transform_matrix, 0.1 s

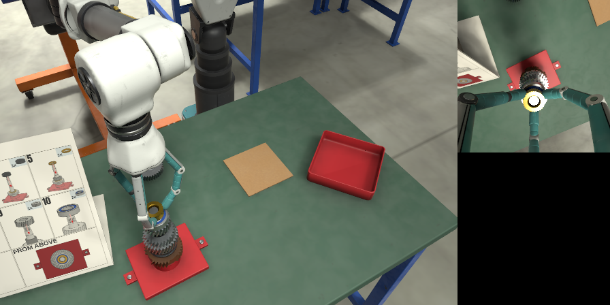R 724 -455 193, 0 0 -100, 81 59 0, 27, tips 0 -20 198, 17 11 199, -17 11 199. Base. Camera 1122 -508 765, -59 30 -75, 46 89 -1
matrix: -0.592 0.806 0.000 0.724 0.806 0.592 0.002 -0.455 0.002 0.002 -1.000 0.193; gripper: 0.027; thumb: 0.000 -0.020 0.198; index: 0.017 0.011 0.199; middle: -0.017 0.011 0.199
base: 0.000 0.000 0.000

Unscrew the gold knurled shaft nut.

matrix: -0.965 0.262 -0.002 0.724 0.262 0.965 0.003 -0.455 0.003 0.002 -1.000 0.194; gripper: 0.012; thumb: 0.000 0.002 0.191; index: -0.011 -0.008 0.186; middle: 0.015 -0.006 0.186
